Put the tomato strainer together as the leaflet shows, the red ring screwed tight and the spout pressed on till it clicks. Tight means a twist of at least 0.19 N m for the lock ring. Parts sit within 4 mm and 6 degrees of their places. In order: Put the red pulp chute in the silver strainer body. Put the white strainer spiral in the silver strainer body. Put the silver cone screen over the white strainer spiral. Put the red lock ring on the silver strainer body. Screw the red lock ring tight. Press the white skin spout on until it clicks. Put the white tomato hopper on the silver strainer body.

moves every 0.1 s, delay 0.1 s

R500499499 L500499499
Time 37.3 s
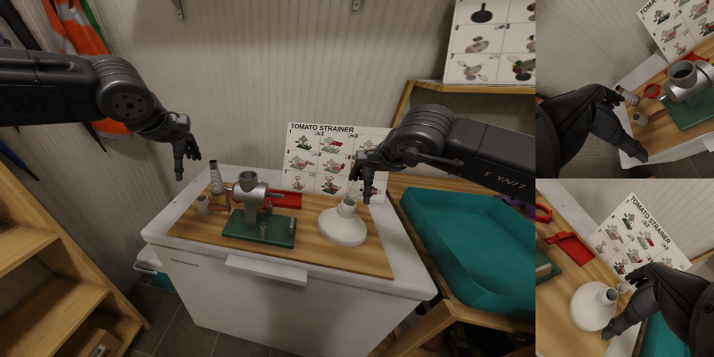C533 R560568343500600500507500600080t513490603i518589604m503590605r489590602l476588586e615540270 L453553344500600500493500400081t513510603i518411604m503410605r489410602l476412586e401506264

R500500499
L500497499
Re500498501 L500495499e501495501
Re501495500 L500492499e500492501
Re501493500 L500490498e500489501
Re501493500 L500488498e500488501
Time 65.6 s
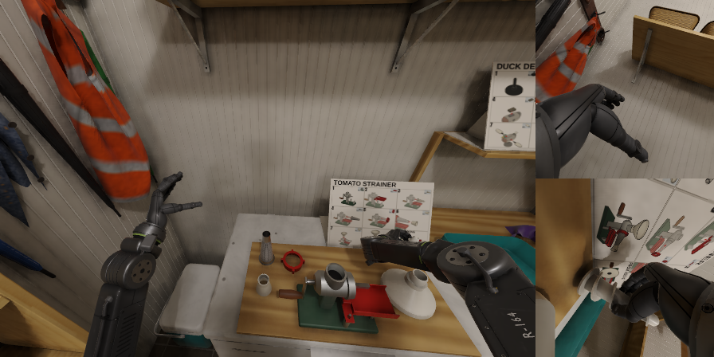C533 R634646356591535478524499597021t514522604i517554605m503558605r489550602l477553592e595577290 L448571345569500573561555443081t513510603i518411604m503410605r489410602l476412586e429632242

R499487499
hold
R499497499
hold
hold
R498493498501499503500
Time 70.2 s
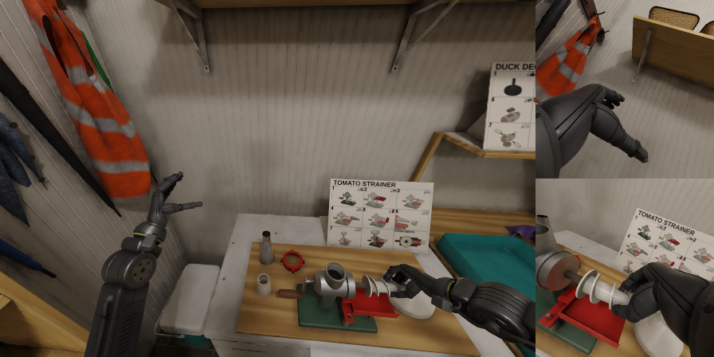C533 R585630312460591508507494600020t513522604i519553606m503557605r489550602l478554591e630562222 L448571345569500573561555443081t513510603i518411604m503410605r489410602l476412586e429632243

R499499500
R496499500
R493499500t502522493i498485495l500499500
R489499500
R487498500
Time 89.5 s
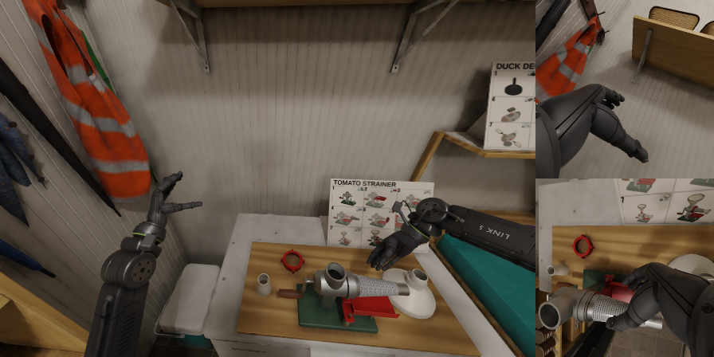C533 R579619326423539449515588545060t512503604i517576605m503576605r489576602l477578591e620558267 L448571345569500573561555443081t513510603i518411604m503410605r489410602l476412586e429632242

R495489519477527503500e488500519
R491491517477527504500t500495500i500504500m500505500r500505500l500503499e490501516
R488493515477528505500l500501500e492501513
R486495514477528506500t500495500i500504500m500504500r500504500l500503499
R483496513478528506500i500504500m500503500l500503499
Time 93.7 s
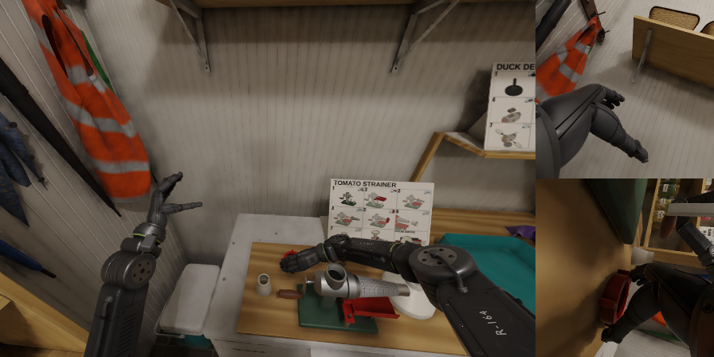C533 R526664353449564557425499434080t513489602i517592602m503595602r490595599l476592583e584585293 L448572345569500573561555443081t513510603i518411604m503410605r489410602l476412586e429632242

Rt500496498m500500501
Rt500497499
hold
Rt500501501i500497502m500497502r500498501l500497502
Rt500505503i500495503m500494502r500495503l500496503
Ri500493503m500493502l500496503
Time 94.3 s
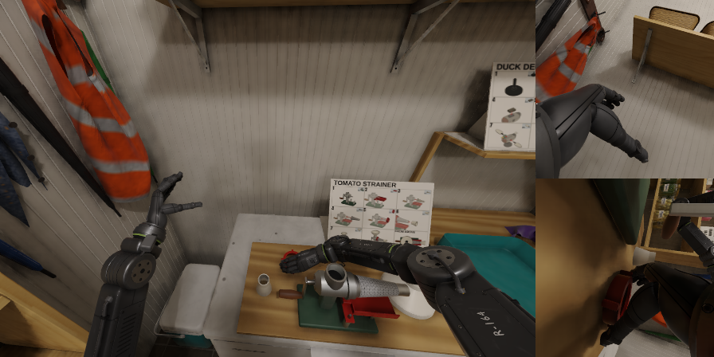C533 R526664353449565557425500434080t512485601i517593603m503593604r490594600l476591584e584585293 L448572345569500573561555443081t513510603i518411604m503410605r489410602l476412586e429632242

Rt500506502i500494502m500494501r500495502l500496502
Rt500505502i500496501m500495500r500495500l500496502
Ri500495501m500495500r500495500l500498501
Ri500494500m500495500r500496500l500501500
Rt500497499i500499500m500495500r500495500
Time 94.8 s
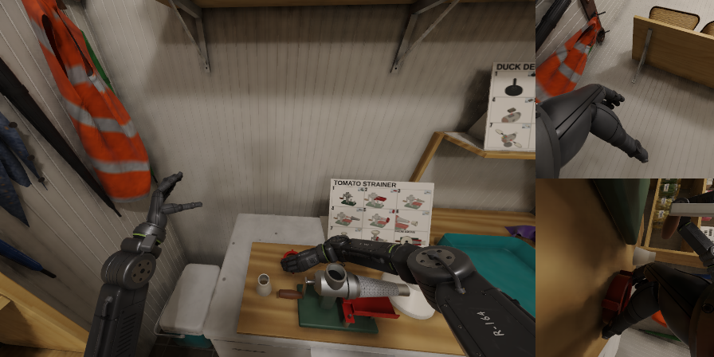C533 R526664353449565557425500434080t513492604i517584605m503584605r490585602l476586587e584585293 L448572345569500573561555443081t513510603i518411604m503410605r489410602l476412586e429632242

Rm500495500r500495500l501500500
Rm500495500r500495500l500498501
Rt500508502i500494501m500499500r500495500l500494503
Rt500519504i500489501m500498500l500492504
Rt500526504i500486501m500496500
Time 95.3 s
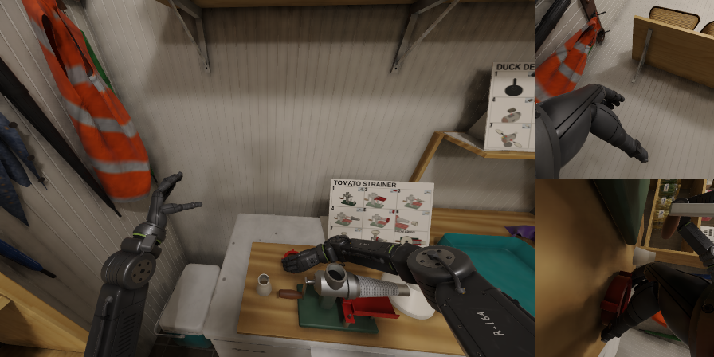C533 R526664353449565557425500434077t513491604i517581606m503580605r490578602l476583589e584585293 L448572345569500573561555443081t513510603i518411604m503410605r489410602l476412586e429632242

Rt500521503m500493500
Rt501521502i500483500m500489499r500496500l500496501
R500496499t501520502m500488499
R500492499
R500487499
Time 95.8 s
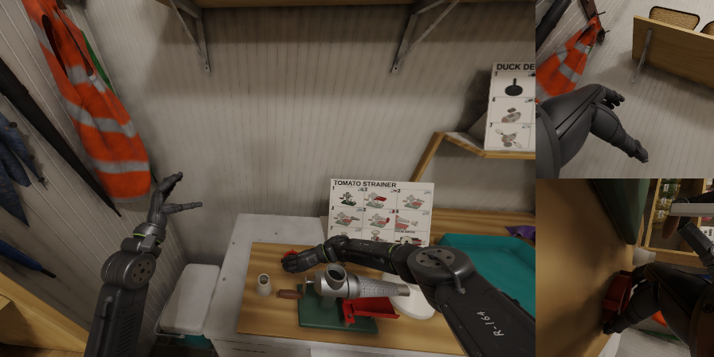C533 R526664353449565557425500434072t513495605i518581605m503580605r490573602l477575591e585584293 L448572345569500573561555443081t513510603i518411604m503410605r489410602l476412586e429632242

R500485498
R500482499
R500480499
R500480499
R499483499
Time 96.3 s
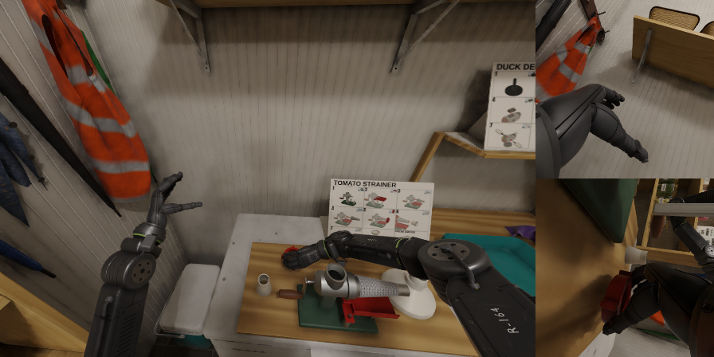C533 R526657353450565557425500434072t513495605i518581605m503580605r490573602l477575591e589578293 L448572345569500573561555443081t513510603i518411604m503410605r489410602l476412586e429632242

R500488499
Rt499520502i499483501m501490500
hold
hold
hold
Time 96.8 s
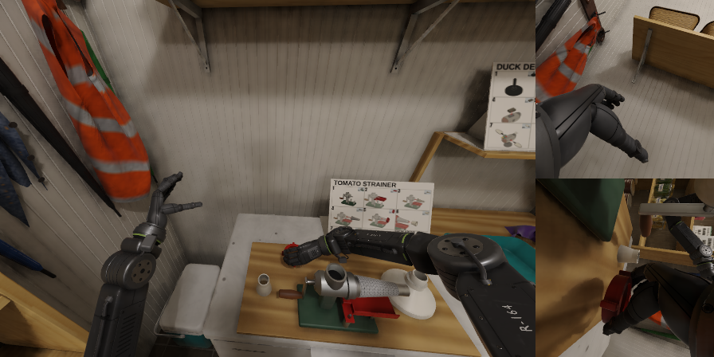C533 R526653353450565557425500434072t513495605i518581605m503580605r490573602l477575591e590576293 L448572345569500573561555443081t513510603i518411604m503410605r489410602l476412586e429632242

hold
hold
R499500499
hold
R499499499
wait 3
R498491502e497492503
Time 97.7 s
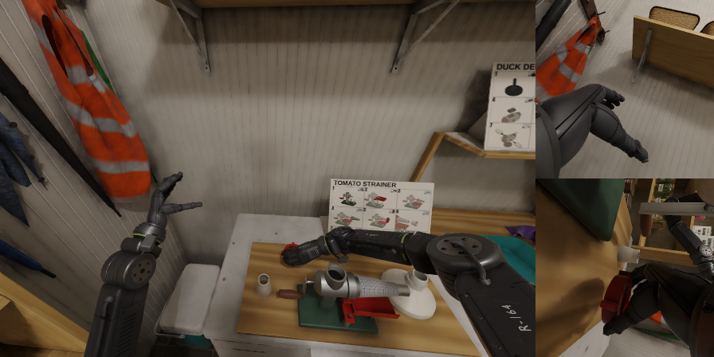C533 R526653353449565557425500434073t513495605i518581605m503580605r490573602l477575591e590576293 L448572345569500573561555443081t513510603i518411604m503410605r489410602l476412586e429632242

R496483504
R493474507500501501500
R492468509499503502500
R492459511499506503500
R492451513498511505500
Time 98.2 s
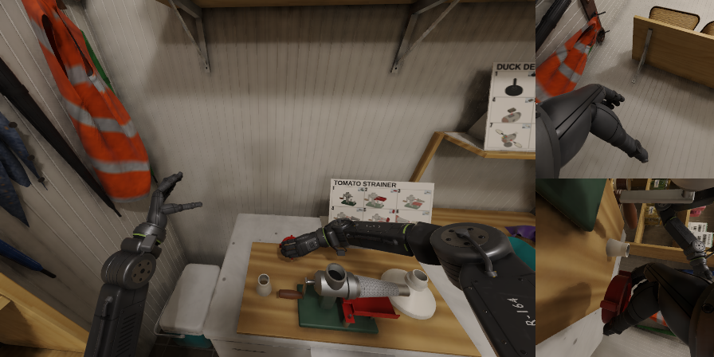C533 R523642356450564559423498437073t513495605i518581605m503580605r490573602l477575591e590569294 L448572345569500573561555443081t513510603i518411604m503410605r489410602l476412586e429632242

R492443514496518509500
R494439513495525513500t500519503i499483501
R497444510494529515500
R500451507493531516500
R502460505493532517500
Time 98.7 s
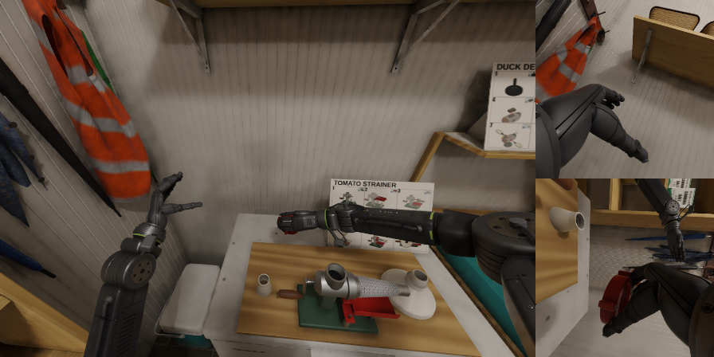C533 R521617363463562570407478470074t512493604i518581605m503579605r490573602l477575591e600560289 L448572345569500573561555443081t513510603i518411604m503410605r489410602l476412586e429632242

R504466503493533517500
R507471500493532517500
R511474497493532517500
R519477493492531518500
R529479489492531519500
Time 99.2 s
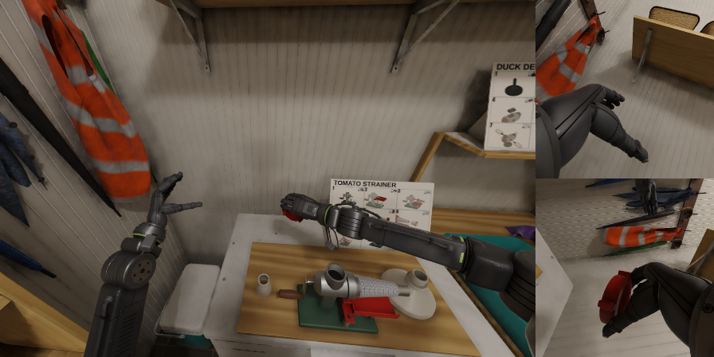C533 R525604363484564575414454521074t513493604i518581605m503579605r490573602l477575591e609577278 L448572345569500573561555443081t513510603i518411604m503410605r489410602l476412586e429632242

R541482482491528521500
R552487475491525523500
R561493469492519523500
R565499465493512522500
R567505463494506520500
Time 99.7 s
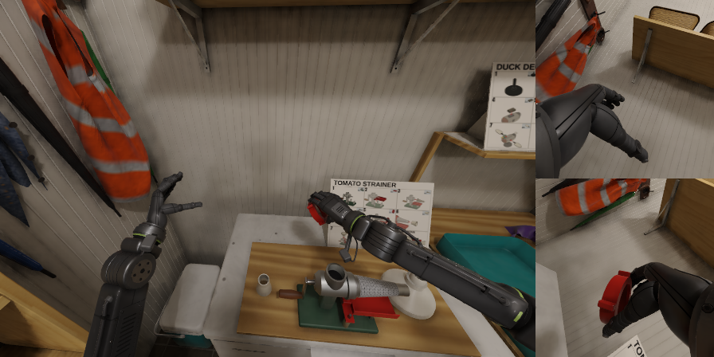C533 R548599352486570570446435554074t513493604i518581605m503579605r490573602l477575591e620586256 L448572345569500572561555443081t513510603i518411604m503410605r489410602l476412586e429632242

R565509462496501517500
R558511465497498514500
R549512468497496511500t500520503m501491500
R544512471497495510500
R547514470498495511500e500502456
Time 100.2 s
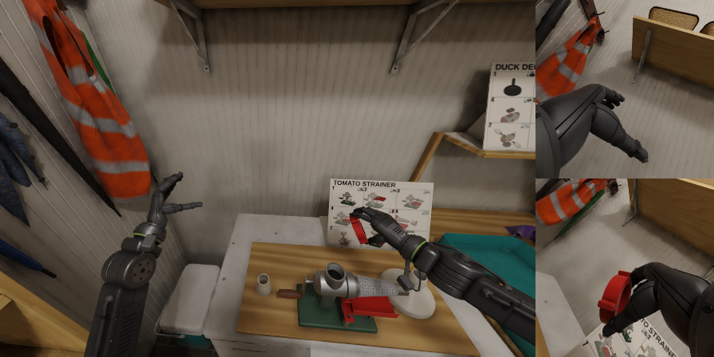C533 R572603338469569566461428557073t513494604i518580605m504579605r490573602l477575591e628579230 L448572345569500572561555443081t513510603i518411604m503410605r489410602l476412586e429632243

R553517466498495513500e496507455
R559521461497495515500e493509457
R561524458496496517500
R556529458495497518500
R549533460493499519500
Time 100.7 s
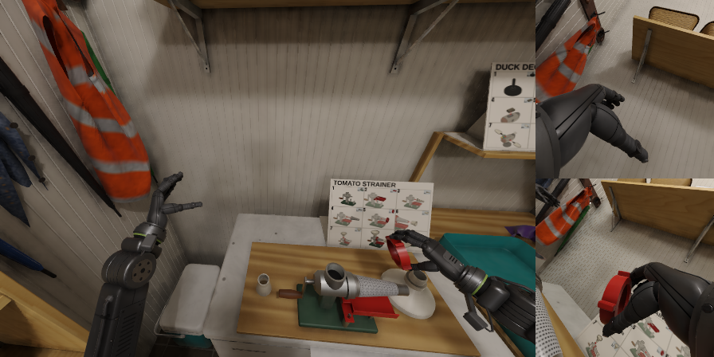C533 R596611322449561560475422558073t513493604i518580605m504579606r490573602l477575591e625583212 L448572345569500572560555443081t513510603i518411604m503410605r489410602l476412586e429632243

R534535466492502519500
R520535473492504518500
R506532481492505515500
R496528488492505512500
R490522493493505509500
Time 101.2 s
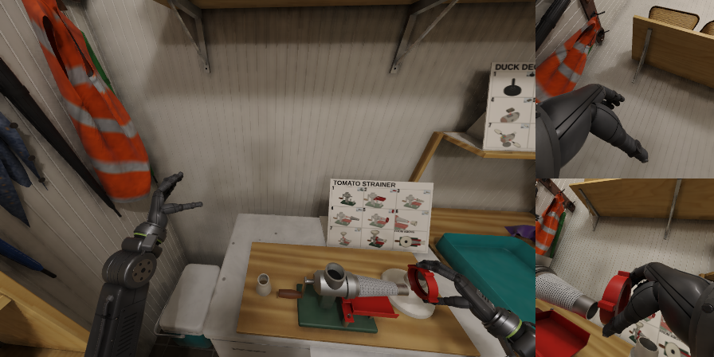C533 R605625311437553557498426568073t513493604i518580605m504579606r490573602l477575591e621589207 L448572345569500573561555443081t513510603i518411604m503410605r489410602l476412586e429632243

R488517496495505507500
R490510498497503504500
hold
hold
Rt501519503m500492500
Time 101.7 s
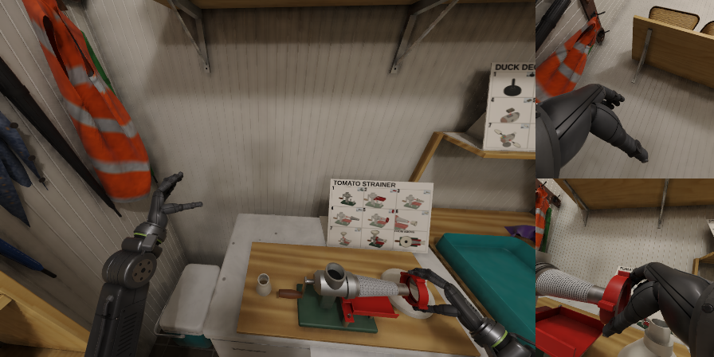C533 R602630311436552557506430571073t513493604i518580605m504579606r490573602l477575591e619592206 L448572345569500573561555443081t513510603i518411604m503410605r489410602l476412586e429632243

hold
hold
R496499499500499499500
R492499499500498498500
R488499500
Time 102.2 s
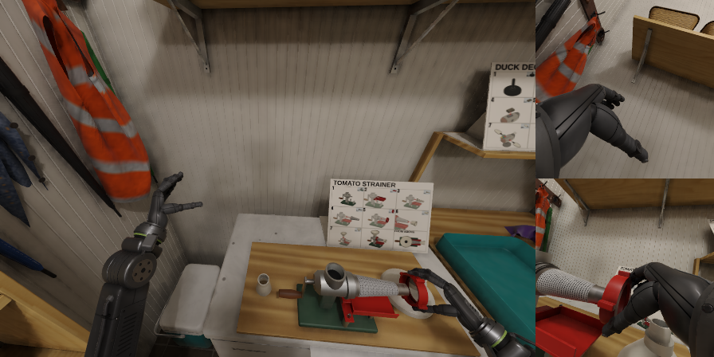C533 R601630311436553556505430571073t513493604i518580605m504579606r490573602l477575591e619592206 L448572345569500573561555443081t513510603i518411604m503410605r489410602l476412586e429632243

R484499500500498499500
R479498500
R474498501
R469499501
R466499501
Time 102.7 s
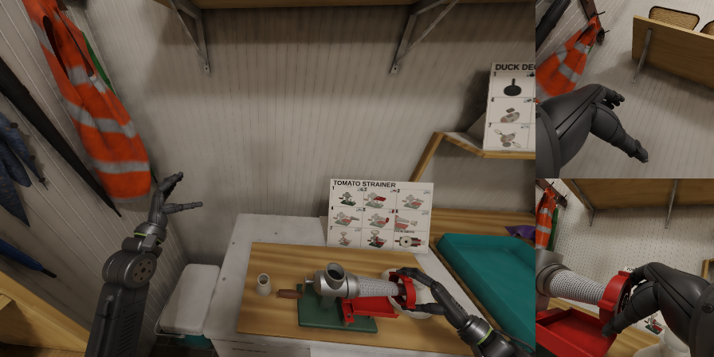C533 R591630311436553555503430571073t513493604i518580605m504579606r490573602l477575591e618593205 L448572345569500573561555443081t513510603i518411604m503410605r489410602l476412586e429632243

R464499501
R463499501
R463499501
R464499501
R467499501
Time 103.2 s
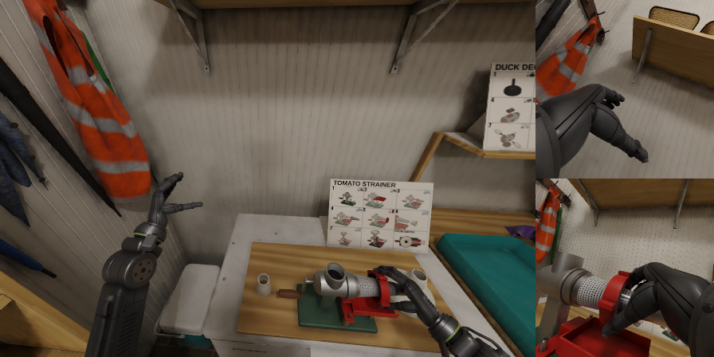C533 R575630312436553555503430571073t513493604i518580605m504579606r490573602l477575591e615599205 L448572345569500573561555443081t513510603i518411604m503410605r489410602l476412586e429632243

R471498501t499519503i499483501
R476499500
R481499500
R485499500
R488499500
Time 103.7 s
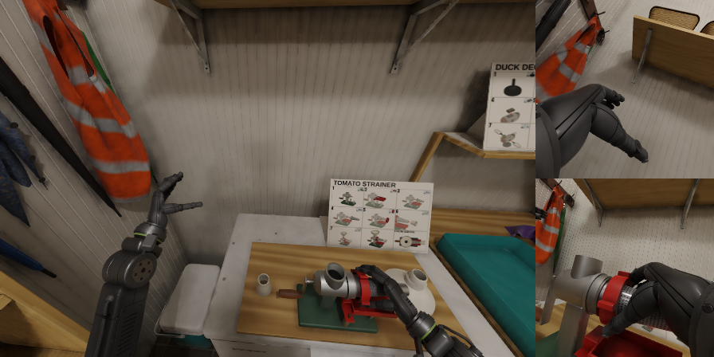C533 R565630313436553555503430571074t513493604i517580606m503579606r490573602l477575591e612603205 L448572345569500573561555443081t513510603i518411604m503410605r489410602l476412586e429632243

R490499500
R492499499
R493499499
R494499499
R496499499495500500500
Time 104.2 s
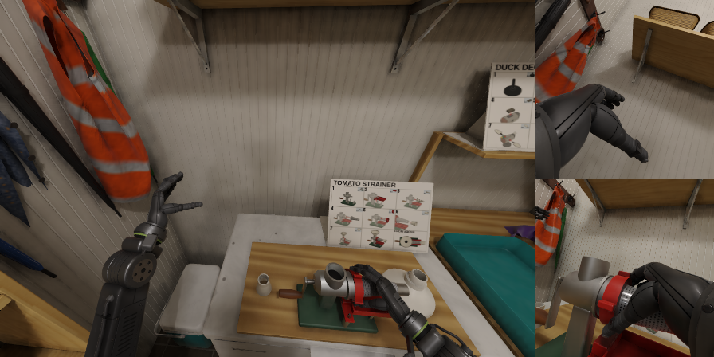C533 R561630314435553555503430571074t512493604i517580606m503579606r490573602l477575591e611605206 L448572345569500573561555443081t513510603i518411604m503410605r489410602l476412586e429632243

R498499499487500501500
R499499500479500502500
R499498500472500502500
R499498501470500502500
R499498501470500502500
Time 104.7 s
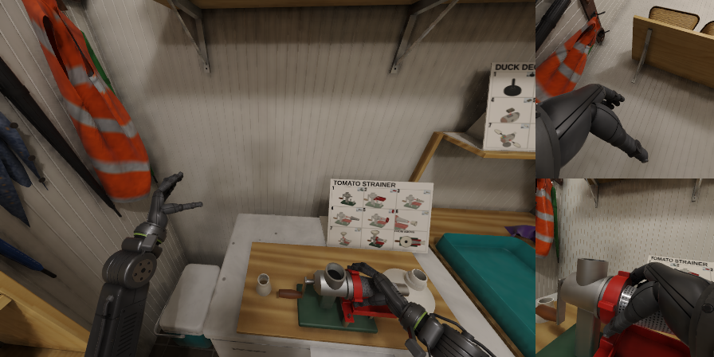C533 R561630314434566536505456589074t511494604i517580606m503579606r490573602l477575591e622590215 L448572345569500573561555443081t513510603i518411604m503410605r489410602l476412586e429632243

R498498501471499502500
R499498500474500501500
R501499500477501500500t503519503i500482500
R502499500480501500500
R501499500481500500500
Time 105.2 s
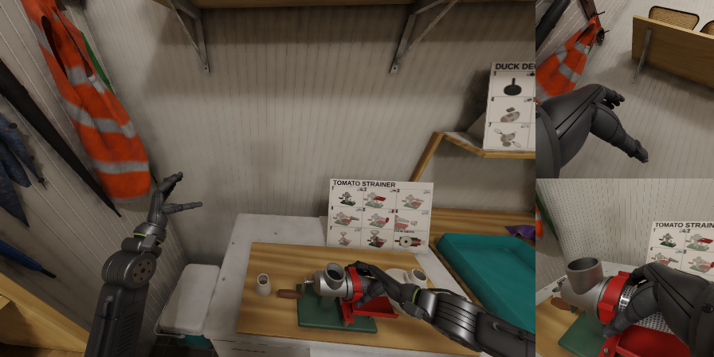C533 R561630314432573509506493600073t512493604i517580605m503579606r490573602l477575591e629570231 L448572345569500573561555443081t513510603i518411604m503410605r489410602l476412586e429632242

R500499500480500501500e499504509
R500500500473500502500
R500501501466500503500
R499501501463500503500
R498501501465500503500
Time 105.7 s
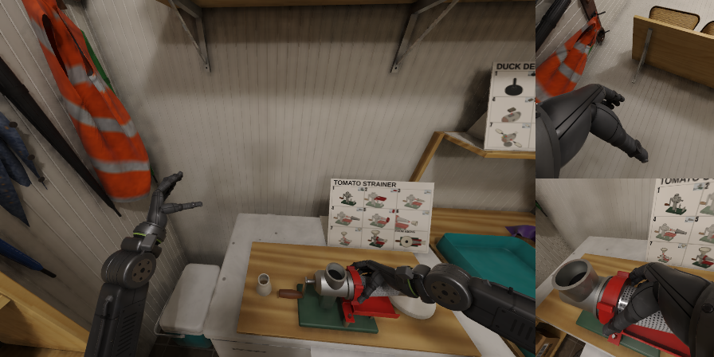C533 R561630314430568478505536593072t513494605i518579605m504578606r490573602l477575591e628575238 L448571345569500573561555443081t513510603i518411604m503410605r489410602l476412586e429632242

R498501501471500502500
R498501500478500502500
R498500499487500501500
hold
hold
